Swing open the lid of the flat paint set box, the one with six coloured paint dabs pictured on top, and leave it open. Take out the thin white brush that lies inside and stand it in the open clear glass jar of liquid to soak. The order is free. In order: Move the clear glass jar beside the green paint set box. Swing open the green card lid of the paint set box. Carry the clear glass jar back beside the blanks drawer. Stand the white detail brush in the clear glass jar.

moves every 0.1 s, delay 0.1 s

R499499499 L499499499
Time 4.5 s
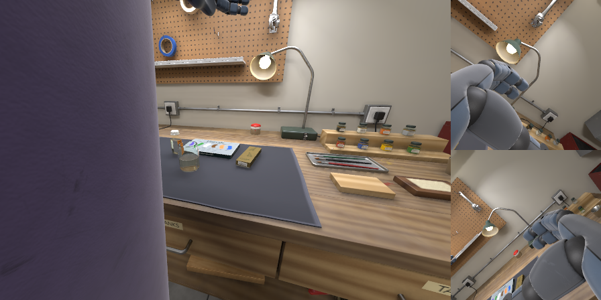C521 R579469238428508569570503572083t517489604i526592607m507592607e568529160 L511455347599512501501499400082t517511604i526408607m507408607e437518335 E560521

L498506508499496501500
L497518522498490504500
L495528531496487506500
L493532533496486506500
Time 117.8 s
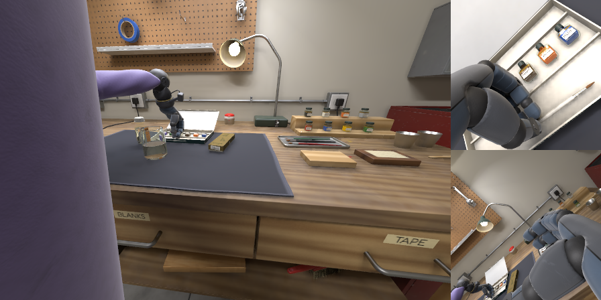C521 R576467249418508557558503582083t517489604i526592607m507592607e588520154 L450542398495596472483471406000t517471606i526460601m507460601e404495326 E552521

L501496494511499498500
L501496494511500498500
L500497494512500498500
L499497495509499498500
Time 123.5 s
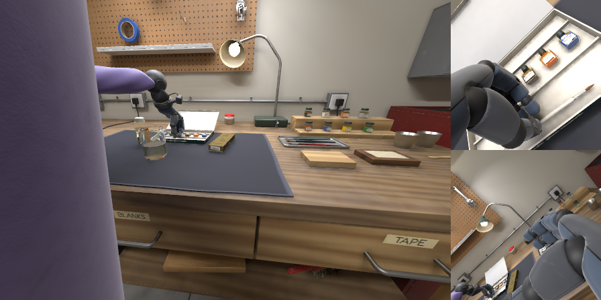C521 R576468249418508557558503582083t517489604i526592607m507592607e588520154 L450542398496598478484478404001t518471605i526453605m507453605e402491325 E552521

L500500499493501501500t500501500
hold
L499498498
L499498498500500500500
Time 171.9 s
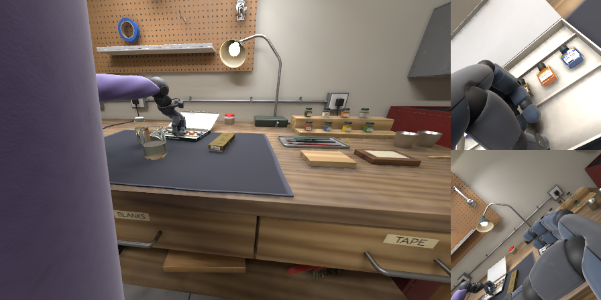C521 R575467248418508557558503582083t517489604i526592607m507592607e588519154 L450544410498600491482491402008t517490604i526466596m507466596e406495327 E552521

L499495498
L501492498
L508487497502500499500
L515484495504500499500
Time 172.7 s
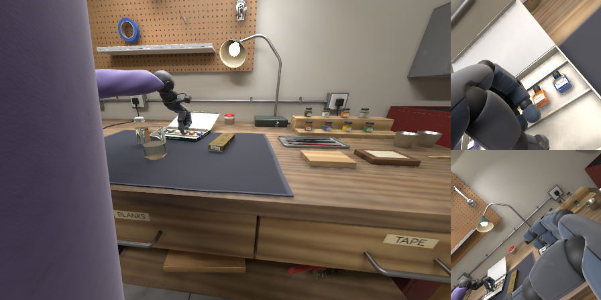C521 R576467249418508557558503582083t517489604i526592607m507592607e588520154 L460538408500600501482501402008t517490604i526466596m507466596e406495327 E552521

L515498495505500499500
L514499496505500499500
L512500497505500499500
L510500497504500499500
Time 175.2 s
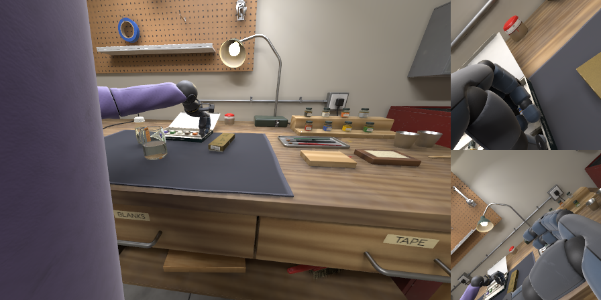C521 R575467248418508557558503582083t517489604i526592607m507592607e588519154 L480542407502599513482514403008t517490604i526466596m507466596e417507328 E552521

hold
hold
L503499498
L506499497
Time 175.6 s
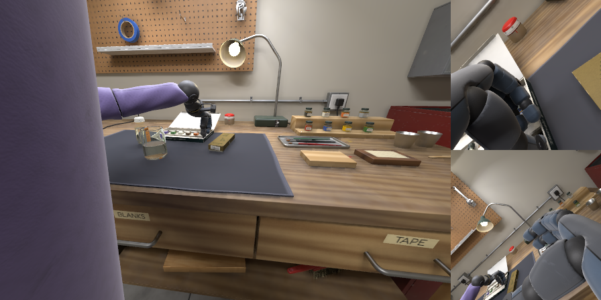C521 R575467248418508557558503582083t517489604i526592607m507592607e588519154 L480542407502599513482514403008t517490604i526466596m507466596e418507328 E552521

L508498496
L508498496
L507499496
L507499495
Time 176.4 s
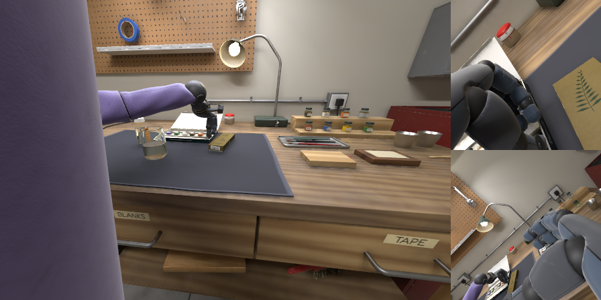C521 R576467248418508557558503582083t517489604i526592607m507592607e588519154 L487542404502599513482514403008t516490604i526466596m507466596e422509328 E552521

hold
L484490497499500500500
L467482495497500500500t501499499e472478500
L457483495495500501500e466471498
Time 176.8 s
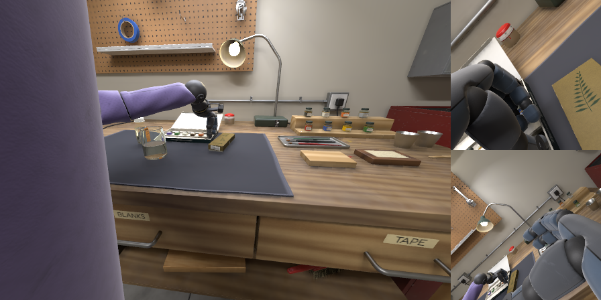C521 R576467248418508557558503582083t517489604i526592607m507592607e588519154 L480539404502599511482512402008t517490604i526466596m507466596e415504328 E552521

L456491496494500501500
L457497497494500501500
L458498498495500501500e474457496
L465499498496500501500e482440500
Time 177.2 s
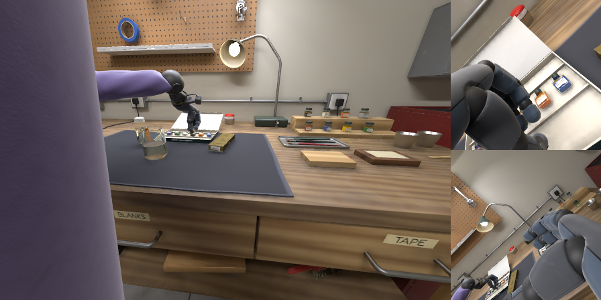C521 R576468249418508557558503582083t517489604i526592607m507592607e588520154 L462537402501600503482503402007t517489603i526466596m507466596e402489326 E552521

L471498498496500501500e496435501
L474499498496500501500e502450500
L475498499497500500500
L477499498497500500500
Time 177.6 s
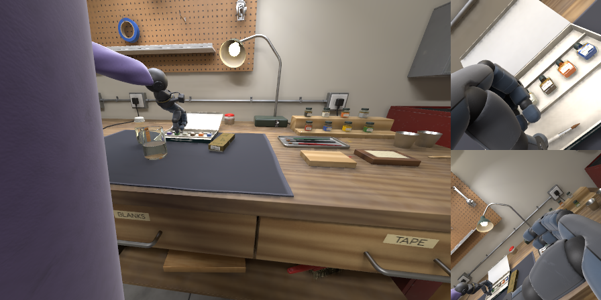C521 R576467248418508557558503582083t517489604i526592607m507592607e588519154 L451538402500600498482498402007t517489603i526466596m507466596e401465326 E552521

L480499498
L487499498499500501500
hold
hold
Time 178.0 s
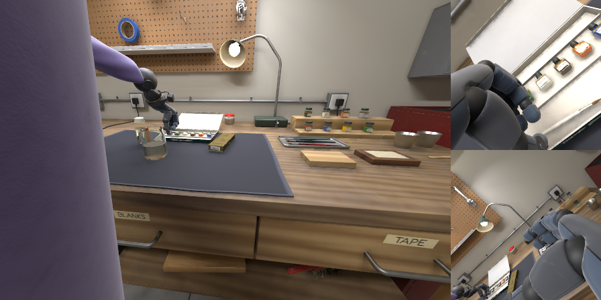C521 R576468249418508557558503582083t517489604i526592607m507592607e588520154 L444538402499600495483495402007t517489603i526466596m507466596e401462325 E552521

L500498499
hold
Lt499503501
L499498498t499494501
hold
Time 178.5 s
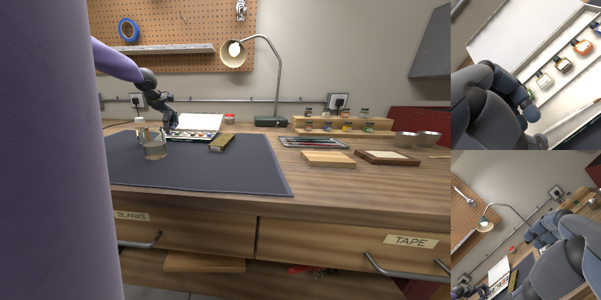C521 R576468249418508557558503582083t517489604i526592607m507592607e588520154 L444538402499600495483495402008t517490604i526466596m507466596e401462325 E552521

hold
Lt500495501
hold
hold
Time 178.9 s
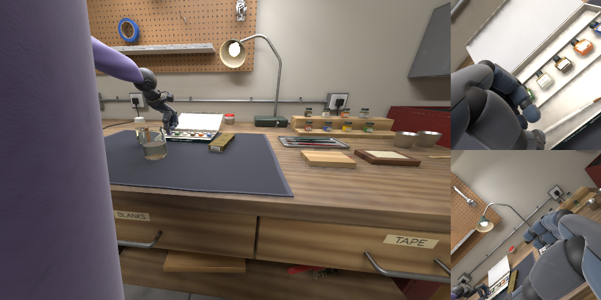C521 R576468248418508557558503582083t517489604i526592607m507592607e588520154 L444538402499600495483495402001t517482605i526466596m507466596e401462325 E552521

Lt500497501
hold
hold
hold
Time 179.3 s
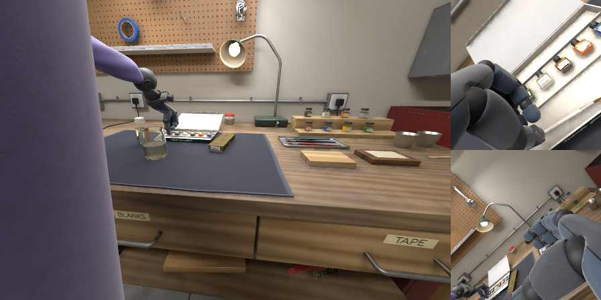C521 R576468248418508557558503582083t517489604i526592607m507592607e588520154 L444538402499600495483495402000t517479606i526466596m507466596e401462325 E552521

L499503498
L499508497
L499510497
L499508498
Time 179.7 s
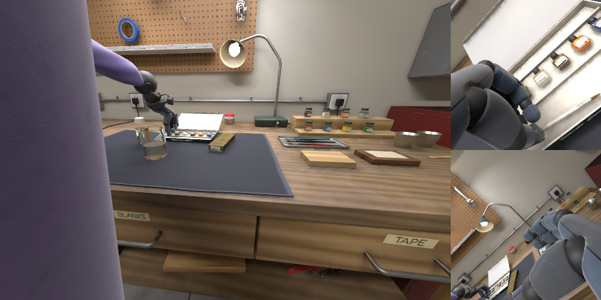C521 R576468249418508557558503582083t517489604i526592607m507592607e588520154 L444541402499600495482495402000t517479606i526466596m507466596e401464325 E552521

L499505499
L499504498
hold
hold
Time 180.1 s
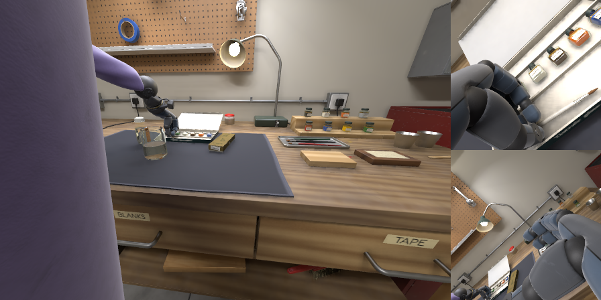C521 R576468249418508557558503582083t517489604i526592607m507592607e588520154 L444544402499600495483495402000t517479606i526466596m507466596e400466325 E552521

hold
L499498500
L499499502
L499499502
L500498503
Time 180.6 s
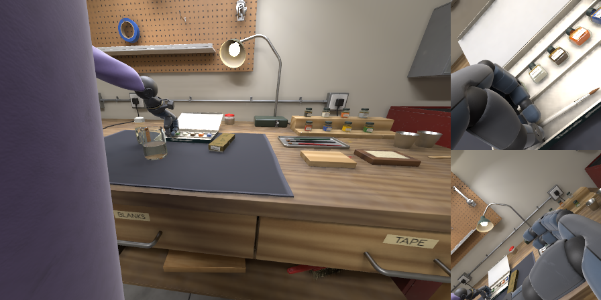C521 R576468249418508557558503582083t517489604i526592607m507592607e588520154 L444544403499600495483495402000t517479606i526466596m507466596e400468326 E552521

L500498503
L500498503
L500498503
L500498503500500500500
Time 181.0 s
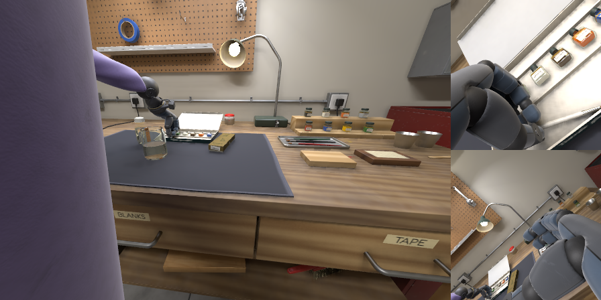C521 R576468249418508557558503582083t517489604i526592607m507592607e588520154 L444544405499600495482495402000t517479606i526466596m507466596e400472326 E552521

L500498502
L500498502
L500498500
hold
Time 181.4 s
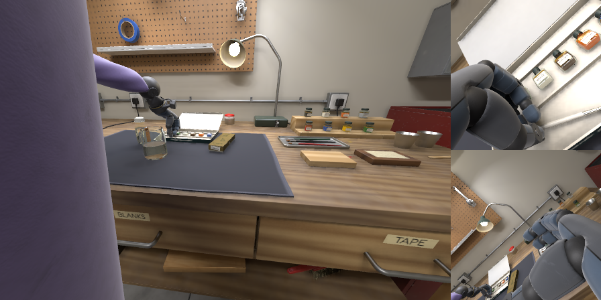C521 R576468248418508557558503582083t517489604i526592607m507592607e588520154 L445544406499600495482495402000t517479606i526466596m507466596e400476326 E552521

hold
hold
L499495497
L501492496
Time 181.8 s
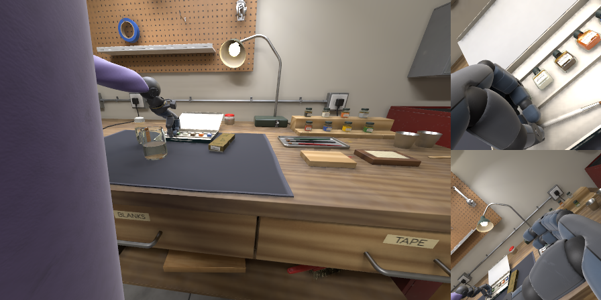C521 R576468249418508557558503582083t517489604i526592607m507592607e588520154 L445544406499600495482495402000t517479606i526466596m507466596e400475326 E552521

L511491493
L520492490499500500500
L522494490
L520497491499500500500
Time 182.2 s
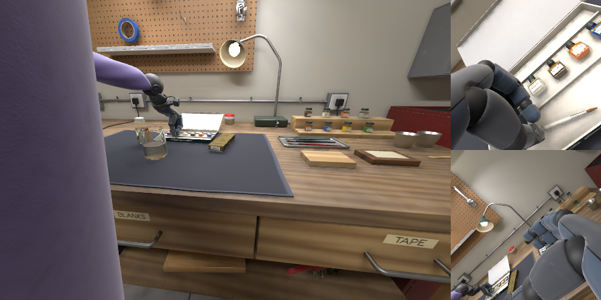C521 R576468249418508557558503582083t517489604i526592607m507592607e588520154 L451541404499600494482494402000t517479606i526466596m507466596e400480326 E552521

L518498492499500500500
L516498492499500500500
L514498493499500500500
L512498494499500500500
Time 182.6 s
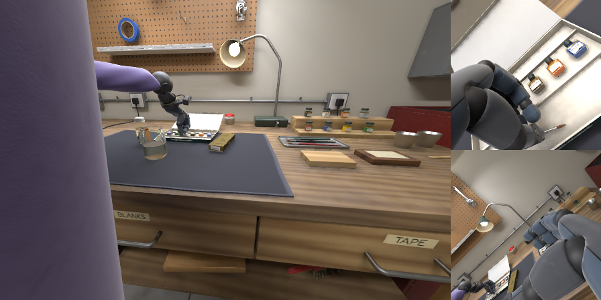C521 R576468248418508557558503582083t517489604i526592607m507592607e588520154 L459541401499600493482492402000t517479606i526466596m507466596e403489327 E552521

L511499494
L510499494
L506499496
L502498498
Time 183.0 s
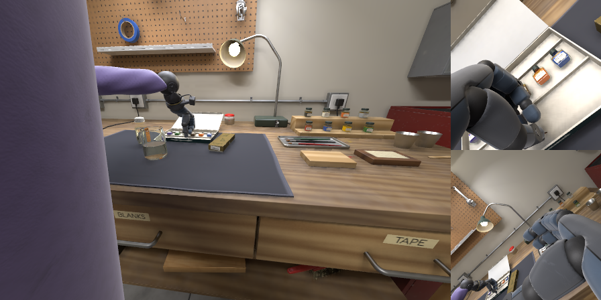C521 R576468248418508557558503582083t517489604i526592607m507592607e588520154 L463541400498600492482492402000t517479606i526466596m507466596e405492327 E552521

hold
hold
L497501500
L495504502
L495504502
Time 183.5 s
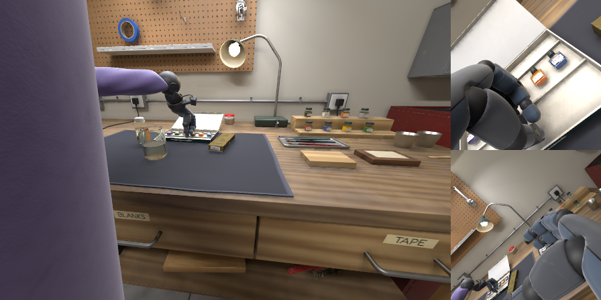C521 R576468248418508557558503582083t517489604i526592607m507592607e588520154 L463542400498600492482492402000t517479606i526466596m507466596e405493327 E552521

L496503501
L498502500
L499501499
L499500498500500500500
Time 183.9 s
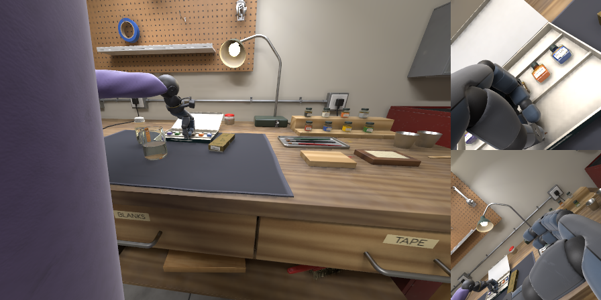C521 R576468248418508557558503582083t517489604i526592607m507592607e588520154 L462544401499600492482491402000t517479606i526466596m507466596e405493327 E552521

L499500498
L500499497t500501500
L500499497
L499499497
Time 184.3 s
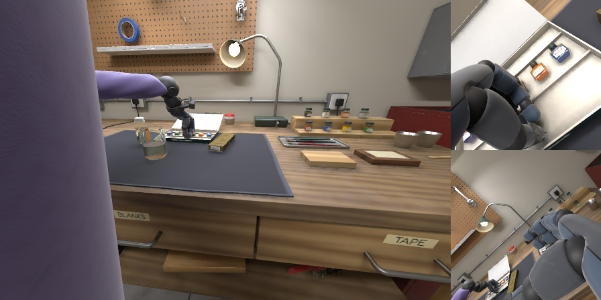C521 R576468248418508557558503582083t517489604i526592607m507592607e588520154 L462544401498600491482491402000t517479606i526466596m507466596e405493327 E552521

hold
Lt501500501
Lt502499501
hold
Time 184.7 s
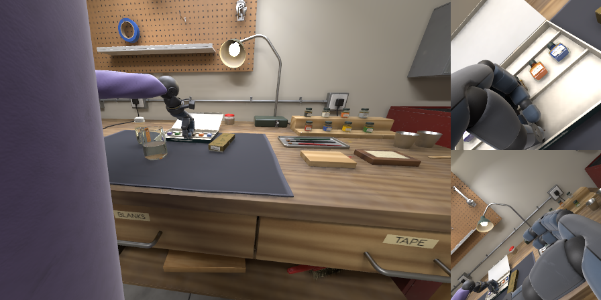C521 R576468248418508557558503582083t517489604i526592607m507592607e588520154 L462544400498600491482491402000t517479606i526466596m507466596e405493327 E552521

Lt501500500
Lt500503500
Lt500505500
Lt500506500
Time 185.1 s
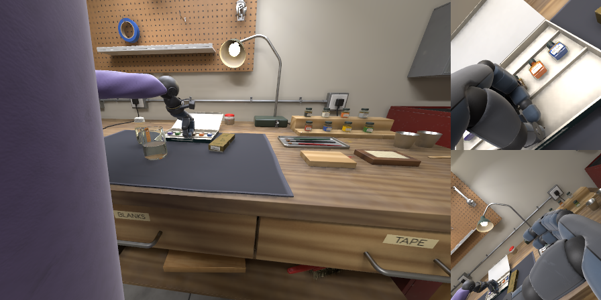C521 R576468249418508557558503582083t517489604i526592607m507592607e588520154 L462544400498600491482491402000t518480607i526466596m507466596e405493327 E552521

hold
Lt499505500
Lt500502500
Lt500499500
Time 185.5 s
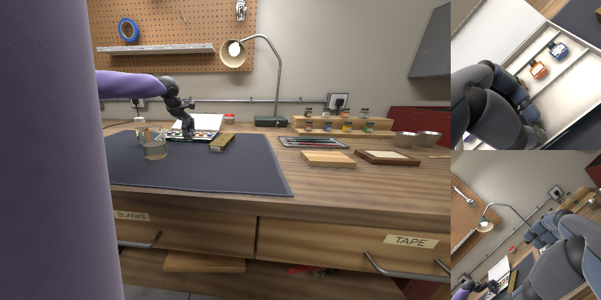C521 R575468248418508557558503582083t517489604i526592607m507592607e588520154 L462544400499600491482491402002t517484606i526466596m507466596e405493327 E552521

Lt500497500
Lt501494500
Lt501494500
Lt500494500
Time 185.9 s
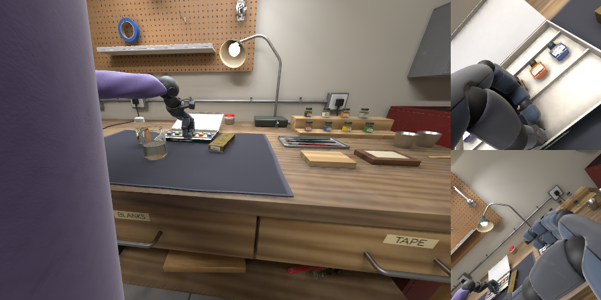C521 R575468248418508557558503582083t517489604i526592607m507592607e588520154 L462544400498600491482491402000t518480606i526466596m507466596e405493327 E552521

Lt500496500
Lt499500500
Lt499504500
L499498499t499503499
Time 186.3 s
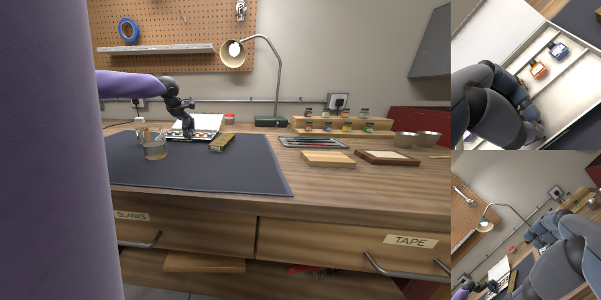C521 R576468248418508557558503582083t517489604i526592607m507592607e588520154 L462544400498600491482491402000t518477607i526466596m507466596e405493327 E552521

L499493498t499503499
L499488498t499503499
L500486498t499500500
L500486498t499499500
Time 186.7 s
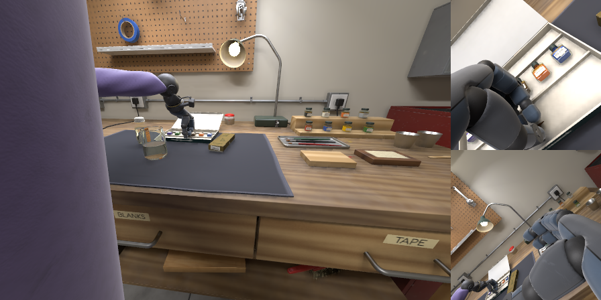C521 R575467248418508557558503582083t517489604i526592607m507592607e588520154 L462542400499600491482491402000t517481606i526466596m507466596e404491327 E552521

L499490498t500498500
hold
Lt500499500
hold
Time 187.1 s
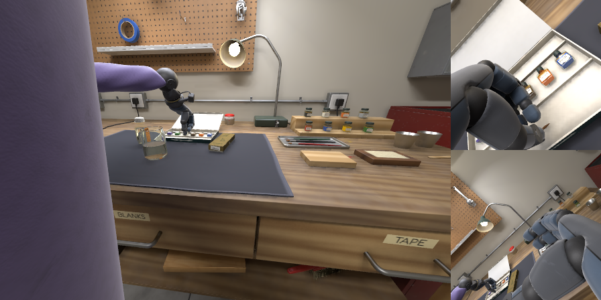C521 R575468249418508557558503582083t517489604i526592607m507592607e588520154 L462539400498600491482491402000t517479606i526466596m507466596e404490327 E552521

Lt500501500i500480510m500481510
L500498495t500512500i500462511m500463511
L501498492501500500500t500515500
L501498491502500500500t500512500i500477502
L500497491502500500500m500490500
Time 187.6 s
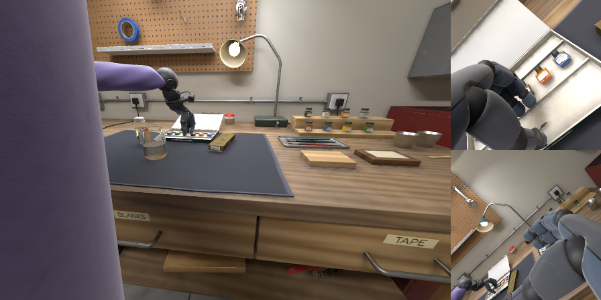C521 R575467248418508557558503582083t517489604i526592607m507592607e588520154 L462539398498600492482492402042t517490606i526432607m507432607e403487327 E552521

L500497491502500499500
L501497490502500499500
L501497490502500500500
L500497491502500500500
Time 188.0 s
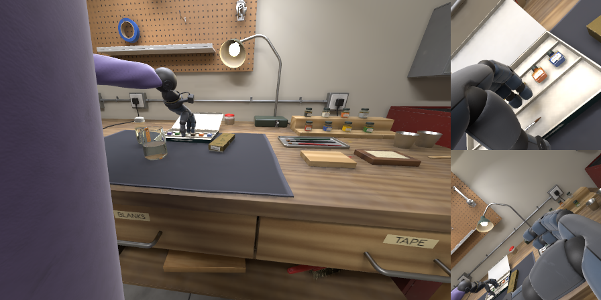C521 R575468248418508557558503582083t517489604i526592607m507592607e588520154 L463538395499600495482495402053t516494606i526426606m507426606e400480326 E552521

L500498491
L501498490502500499500
L501497490
L500497490502500500500
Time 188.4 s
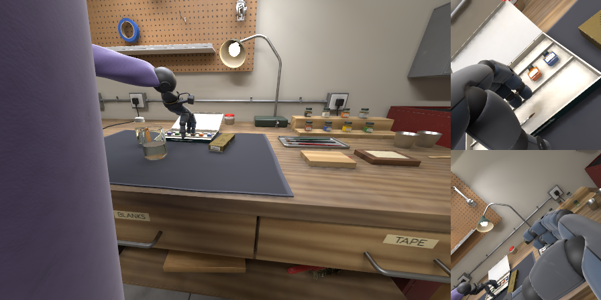C521 R576468249418508557558503582083t517489604i526592607m507592607e588520154 L463538392500600498483498402053t516494606i526426606m507426606e400470326 E552521

L500498490
L500498491501500500500
Le503493501
hold
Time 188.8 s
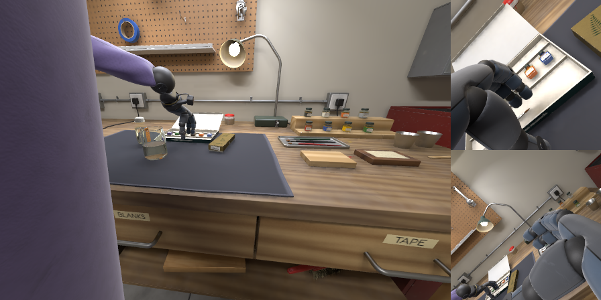C521 R576468248418508557558503582083t517489604i526592607m507592607e588520154 L464538389500600500483499402053t516494606i526426606m507426606e401465326 E552521

hold
hold
L498502499
L497506500
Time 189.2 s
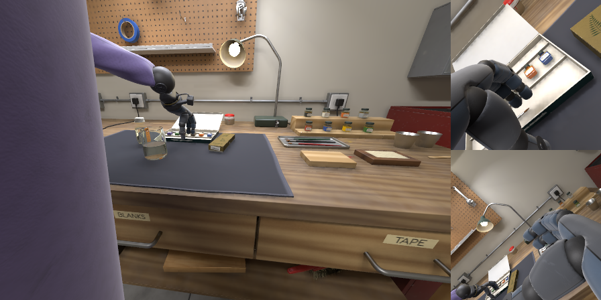C521 R576468248418508557558503582083t517489604i526592607m507592607e588520154 L464539389500600499483499402053t516494606i526426606m507426606e401465326 E552521

L497507500
L498506500
hold
hold
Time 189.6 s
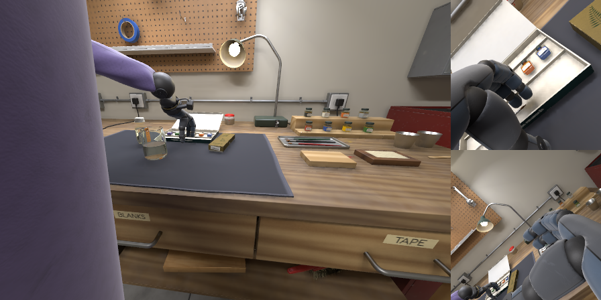C521 R576468249418508557558503582083t517489604i526592607m507592607e588520154 L463542389500600499483499402053t516494606i526426606m507426606e401468326 E552521

hold
hold
L498500498
L497501499
L497501499
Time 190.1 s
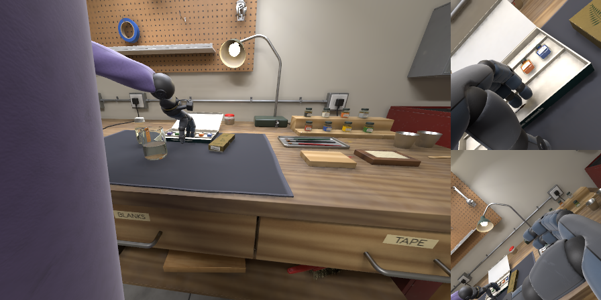C521 R576468248418508557558503582083t517489604i526592607m507592607e588520154 L463542389500600500483499402053t516494606i526426606m507426606e401468326 E552521

L498501498
L499500498
L499500498
hold
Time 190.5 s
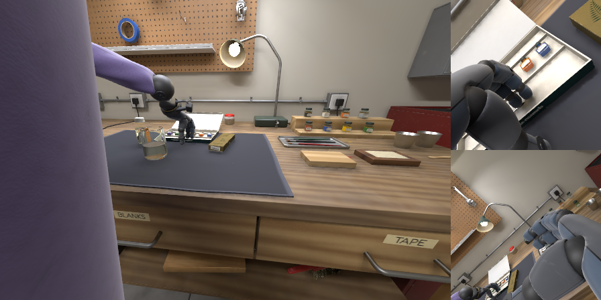C521 R576468248418508557558503582083t517489604i526592607m507592607e588520154 L462543389500600499483499402053t516494606i526426606m507426606e401469326 E552521

hold
hold
L500499498
hold
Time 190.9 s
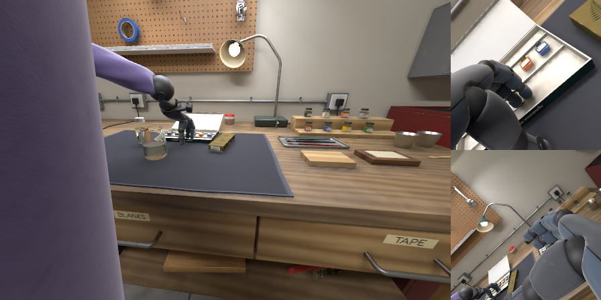C521 R576468248418508557558503582083t517489604i526592607m507592607e588520154 L463544389500600499483499402053t516494606i526426606m507426606e401469326 E552521

L499500498
hold
hold
hold
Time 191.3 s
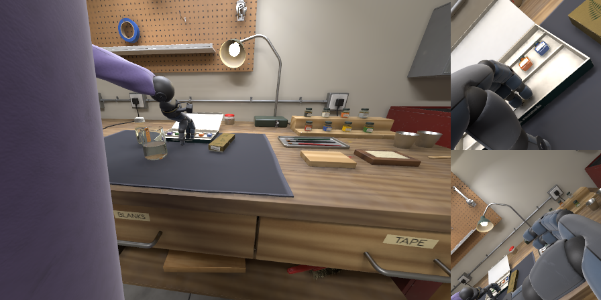C521 R576468248418508557558503582083t517489604i526592607m507592607e588520154 L463544389500600499483499402053t516494606i526426606m507426606e401470326 E552521

hold
L499499498
L499499497
L499499496
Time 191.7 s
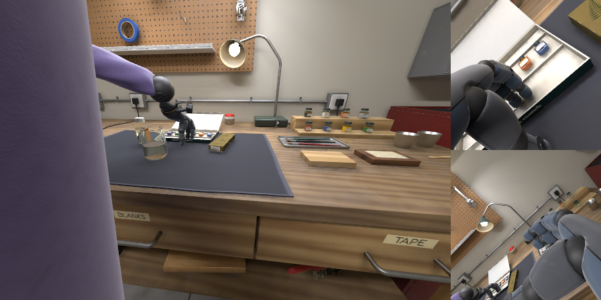C521 R576468249418508557558503582083t517489604i526592607m507592607e588520154 L463544389500600500483499402053t516494606i526425606m507425606e401469326 E552521

hold
L499498497
hold
Lm500501500
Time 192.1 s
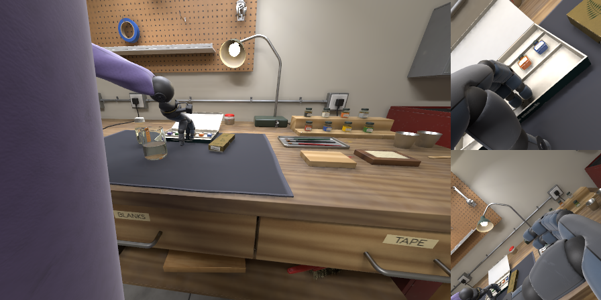C521 R576468249418508557558503582083t517489604i526592607m507592607e588520154 L463544388499600500483499402053t516494606i526425606m507425606e401468326 E552521

hold
hold
L499499498
L499499498500501499500
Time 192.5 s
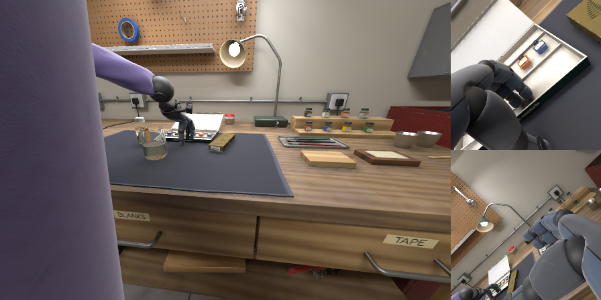C521 R576468248418508557558503582083t517489604i526592607m507592607e588520154 L463544388500600499483499402053t516494606i526425606m507425606e401468326 E552521

L498499498500504500500
L497499499500508500500
L497499499500509500500
L496499498500509500500m500501501
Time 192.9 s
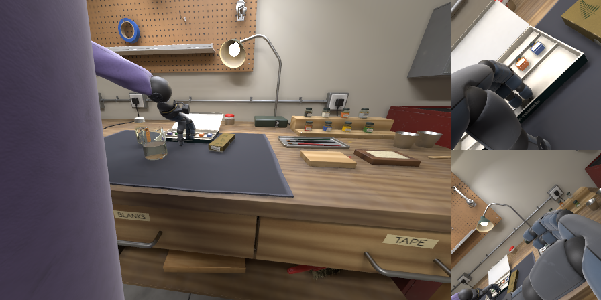C521 R576468248418508557558503582083t517489604i526592607m507592607e588520154 L462544388500600500473500404053t516494606i526426606m507426606e401465326 E552521

L496499498500509500500
L497499499500509500500
L498499498
hold
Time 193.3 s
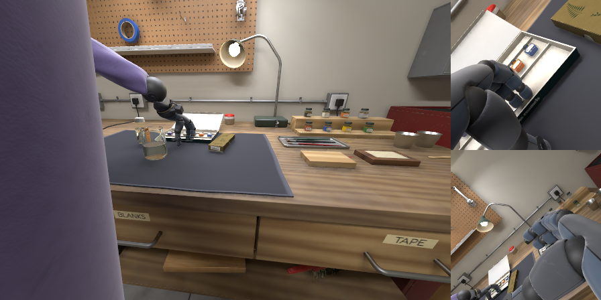C521 R576468249418508557558503582083t517489604i526592607m507592607e588520154 L461544388500600500462500407053t516494606i526426607m507426607e402461325 E552521

Lm500501500
L499499499
hold
hold
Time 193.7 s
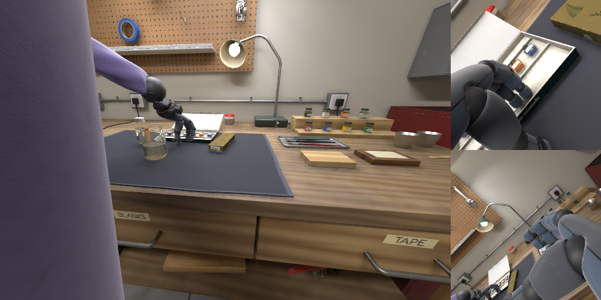C521 R576468249418508557558503582083t517489604i526592607m507592607e588520154 L461544388500600500463500407053t516494606i526426607m507426607e402461325 E552521

L499495498
L499491498
L500487498
L499485500501500500500
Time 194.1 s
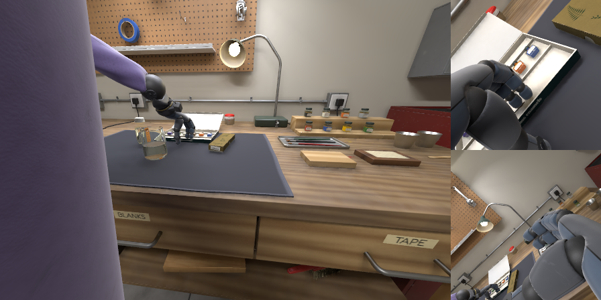C521 R576468248418508557558503582083t517489604i526592607m507592607e588520154 L461541388500600500463500407053t516494606i526426607m507426607e402459325 E552521

L492484508503497499500m500499500
L484485515506493498500m500499500
L479487518508492497500m500499500
L478490519508493497500m500501500
